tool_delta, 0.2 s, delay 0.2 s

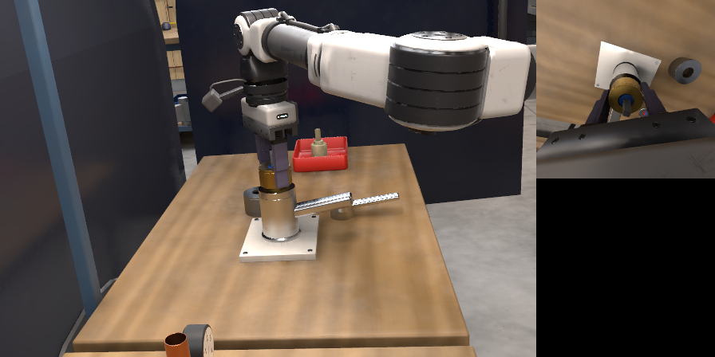R -22 313 923, 0 100 0, -39 0 92, 51. Base. Camera 431, -3 33 94, 99 10 0

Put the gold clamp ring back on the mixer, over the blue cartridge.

R499502503501499604485 B500500500
